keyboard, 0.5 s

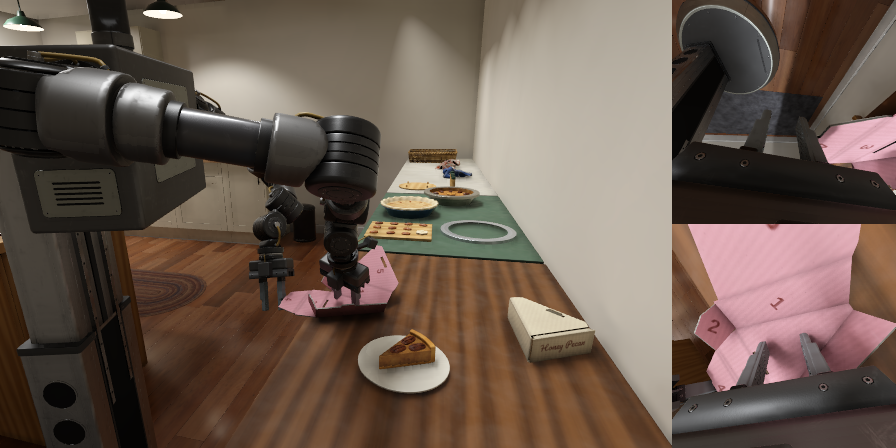R 17 438 850, 6 92 38, 78 20 -59, 44. L -174 483 906, 5 91 -40, 95 -17 -26, 36. Base. Camera 1320, -1 28 96, 100 2 0

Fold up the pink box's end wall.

R> d4 r3 q3 j13 L> d13 r13 s4 k2 l7
